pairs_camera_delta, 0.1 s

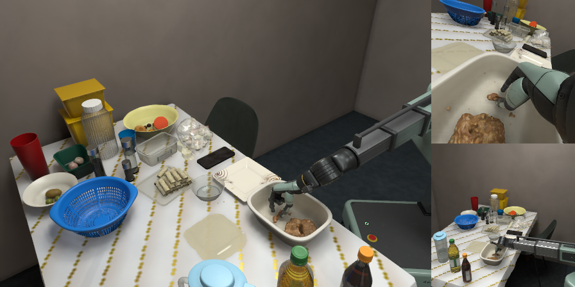R 215 236 1129, -17 92 35, -72 -36 59, 10, tips 15 29 124, 15 64 125, 6 44 75, -10 40 66. Camera 1614, -5 -83 -56

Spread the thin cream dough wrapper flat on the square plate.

position x=-2 y=-27 z=-19 rotation rx=+0.1 ry=-0.1 rz=-0.3 grip=+1 thumb thumb_x=+0 thumb_y=+0 thumb_z=+0 index index_x=-1 index_y=+1 index_z=+0 middle middle_x=+0 middle_y=+0 middle_z=-1 ring ring_x=+0 ring_y=+0 ring_z=+0
